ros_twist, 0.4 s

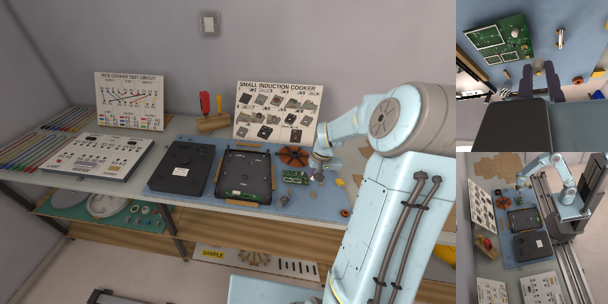R 521 -53 75, 1 -1 -100, 0 -100 1, 18. Base. Camera 22 198 597, 74 12 -67, 16 -99 0

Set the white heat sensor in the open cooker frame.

twist: {linear: {x: -0.007, y: 0.272, z: 0.001}, angular: {x: 0.00, y: 0.00, z: 0.00}}
gripper: {position: 0.011}
cmd_vel: {linear: {x: 0.000, y: 0.000}, angular: {z: 0.000}}
